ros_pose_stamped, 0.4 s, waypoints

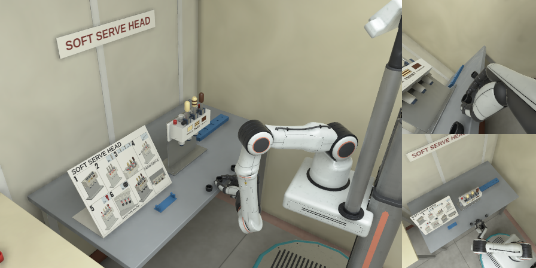R 513 60 14, 98 -19 -10, -19 -98 0, 11, tips 22 43 176, 22 90 178, 10 62 93, -14 58 83, -30 59 75. Base. Camera -67 1296 1128, 41 -74 -53, -87 -50 1
pose: {position: {x: 0.5135, y: 0.0598, z: 0.0137}, orientation: {x: 0.740, y: -0.071, z: 0.666, w: 0.063}}
gripper: {position: 0.0112}
thumb: {thumb_x: 0.0215, thumb_y: 0.0434, thumb_z: 0.1762}
index: {index_x: 0.0222, index_y: 0.0903, index_z: 0.1777}
middle: {middle_x: 0.0096, middle_y: 0.0616, middle_z: 0.0928}
ring: {ring_x: -0.0139, ring_y: 0.0585, ring_z: 0.0825}
little: {little_x: -0.0305, little_y: 0.0587, little_z: 0.0746}
base: {forward: 0.0000, left: 0.0000, turn_left: 0.000}

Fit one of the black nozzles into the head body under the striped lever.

pose: {position: {x: 0.5318, y: 0.0541, z: 0.0707}, orientation: {x: 0.740, y: -0.080, z: 0.665, w: 0.072}}
gripper: {position: 0.0000}
thumb: {thumb_x: 0.0234, thumb_y: 0.0609, thumb_z: 0.1709}
index: {index_x: 0.0247, index_y: 0.0732, index_z: 0.1726}
middle: {middle_x: 0.0096, middle_y: 0.0640, middle_z: 0.0895}
ring: {ring_x: -0.0143, ring_y: 0.0607, ring_z: 0.0793}
little: {little_x: -0.0303, little_y: 0.0593, little_z: 0.0726}
base: {forward: 0.0000, left: 0.0001, turn_left: 0.000}
